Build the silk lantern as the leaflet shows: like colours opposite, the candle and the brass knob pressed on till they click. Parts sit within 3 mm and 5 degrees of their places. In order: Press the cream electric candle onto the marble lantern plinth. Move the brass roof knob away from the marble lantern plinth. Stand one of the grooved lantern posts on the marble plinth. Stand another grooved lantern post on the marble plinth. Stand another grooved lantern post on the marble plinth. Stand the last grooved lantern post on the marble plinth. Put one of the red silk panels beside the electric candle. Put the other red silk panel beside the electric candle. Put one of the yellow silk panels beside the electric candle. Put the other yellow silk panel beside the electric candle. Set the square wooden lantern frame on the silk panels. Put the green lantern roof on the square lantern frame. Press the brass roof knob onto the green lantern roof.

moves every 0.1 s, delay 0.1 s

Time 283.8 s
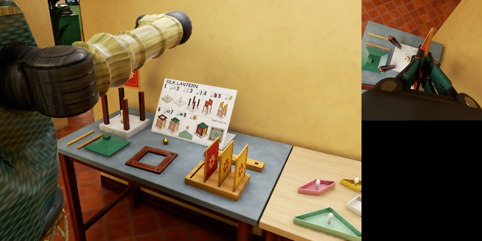C525 R434595639459588523550500587002e497535513

R500505500
R499505500
R499504499
R500504499
R500504500
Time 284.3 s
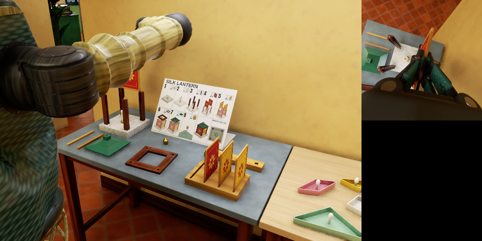C525 R434598639459588523549501587002e497536513

R500504500
R499504500
R499503500
hold
hold
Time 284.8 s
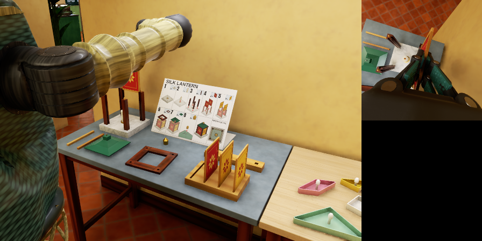C525 R434600639459588523549501587002e497538513

R500509499
R500519499
R500531500
R500538501
R499544500
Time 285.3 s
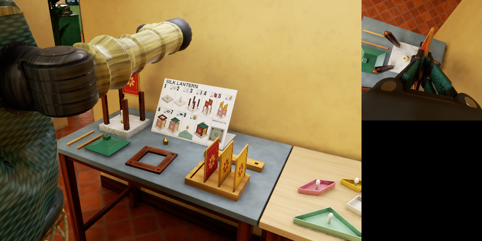C525 R434608639459588523549501587002e497542513

R499544500
R500544500
R500542500
R500534499
R500524500
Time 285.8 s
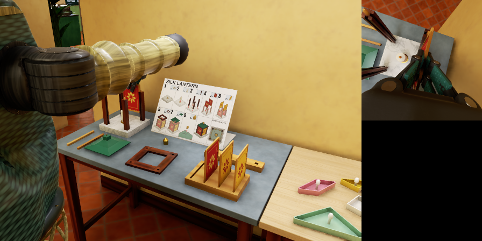C525 R434632639459588523549501587002e494555515

R500517499
R499512499
R499505500
hold
hold
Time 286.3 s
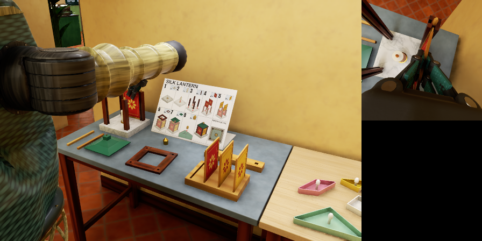C525 R434640639459588523549500587002e493560515

hold
R500502500
R500501500500500499534
hold
R500500500500500500500
hold
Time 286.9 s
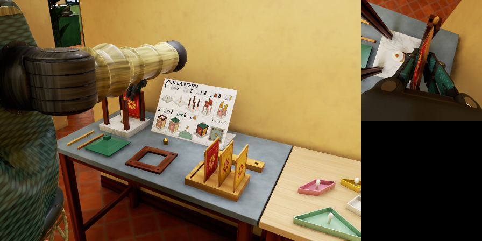C525 R434641639459588523549500587034e493560515

R499497500
R499490500
R499481500
R500472499
R501468498
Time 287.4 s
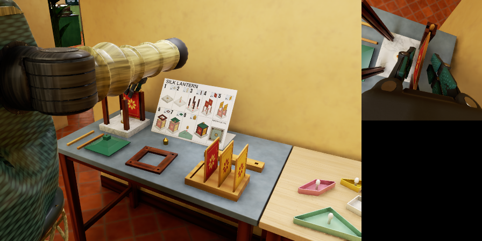C525 R434635639459588523549500587040e494557514

R504465495500502500500
R508467489500504500500
R514477479500506500500
R521488470499509500500e539476477
R526496463499511500500e544477471
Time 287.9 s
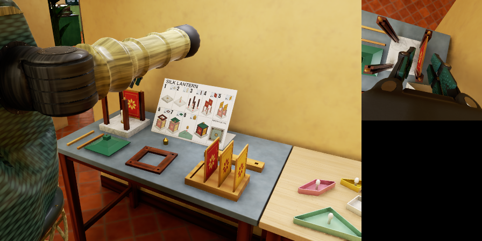C525 R439620632462588527556499583040e504546510

R529499459500513500500e545477468
R531502456500514501500e543477466
R531503455499514501500e539478465
R531503455499514500500e535480465
R531503456499514500500
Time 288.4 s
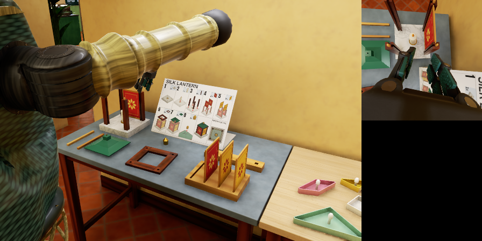C525 R455620609469588536575500566040e528533492

R531504456499514500500
R531504456499514500500
R530503456499514500500
R531503456499514499500
R531503456499514499500
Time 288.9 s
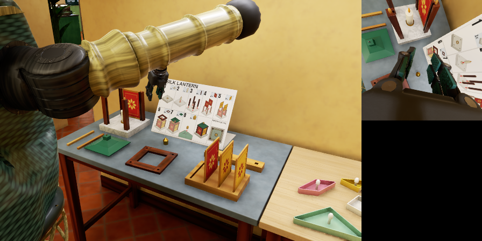C525 R472622585480588543590500543040e544523471

R531504456499514500503e526503458
R532504456499514500500
R532504457499514500500
R532504456499514499500
R531504456499514499500
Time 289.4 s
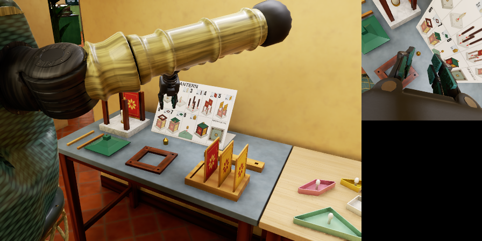C525 R489624561491588547598500518043e558524448

R531503456499514499500
R532503456499515499500
R532503456499515500500
R532504456499514500500
R532504456500514499500
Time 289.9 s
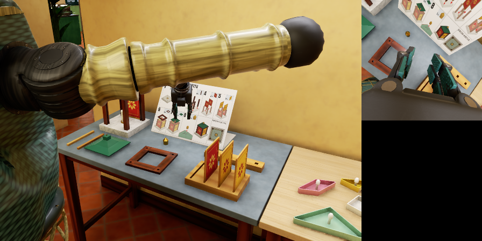C525 R506625536504588547600500491043e568532420

R532504456500515499500
R531503458499514499500
R530503460499513499500
R527503464499512499500
R524503467499511499500
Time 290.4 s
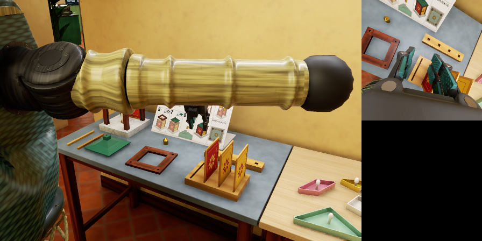C525 R522627513516588545594500466043e571546389

R520504472499510499500
R518504477499509499500
R514505482499507499500
R509506487499505500500
R506508491
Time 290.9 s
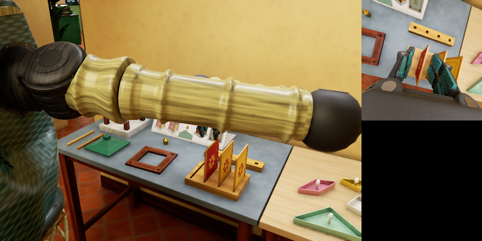C525 R531629500523588541588500452043e568558370

R504508494e499499494
R502506497e500498497
hold
hold
hold
hold
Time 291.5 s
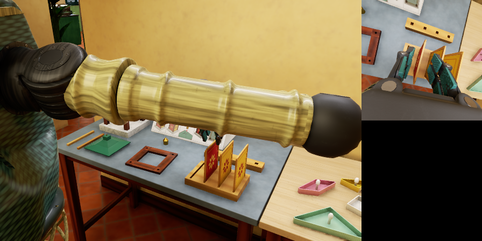C525 R533632498523589540587500451043e568559367

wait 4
R499508500
R499518500500500500484
R500526501
R500529500500500500479
R500522500
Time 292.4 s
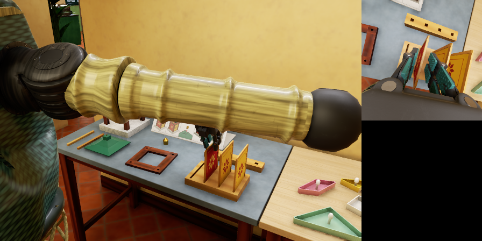C525 R533641498523589540587499451023e568558370

R499514500500500500495
R499508499
R499504499
hold
hold
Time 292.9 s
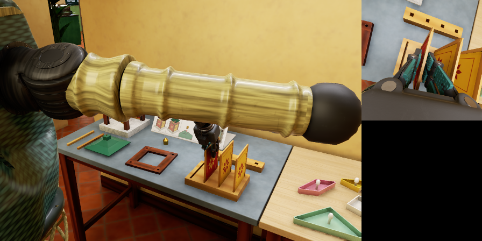C525 R533647498523589540587499451014e569556373

R500499501500500499497
hold
R499500500
R499500499500500500489
hold
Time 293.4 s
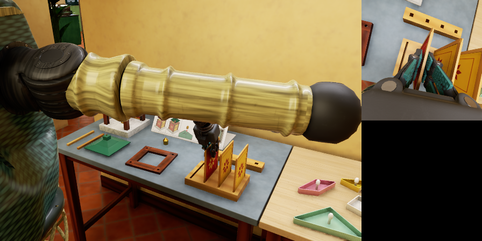C525 R533647498524589540587499451008e569556373

hold
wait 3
R499490500
R499480501
R498473501
R497471502
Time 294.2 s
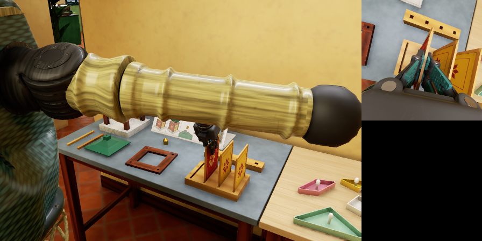C525 R533643498524588540587499451002e569557371

R494474507500499500500
R489480511500497500500
R480482519500492500500
R472481527500488500500
R467482533500486500500
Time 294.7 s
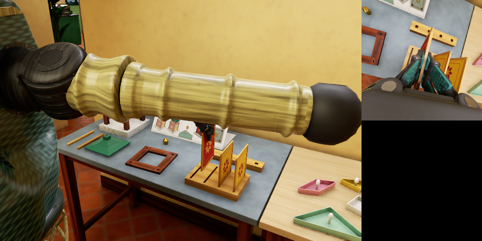C525 R528630503521589542590499456002e569555375

R463482536500485500500
R462482537500485500500
R462481537500485501500
R462481537501485501500
R462481537501485501500
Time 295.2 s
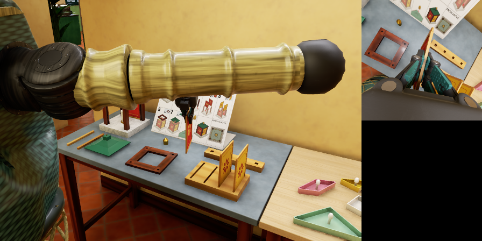C525 R509621522509589545598499482002e571539402

R463482536500485500500
R462481537500485500500
R462482537500485501500e487478544
R462482537500485501500
R463482536501485500500
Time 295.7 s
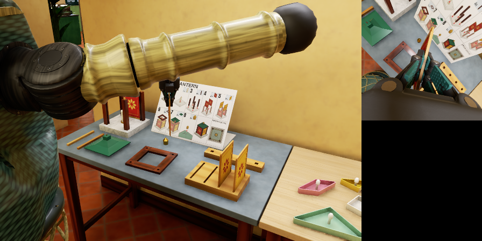C525 R488611543496589546599499510002e565524429

R463481536501485500500
R462481537501485501500
R463481537500485501500
R464482536500485500500e478491538
R463482536501485500500
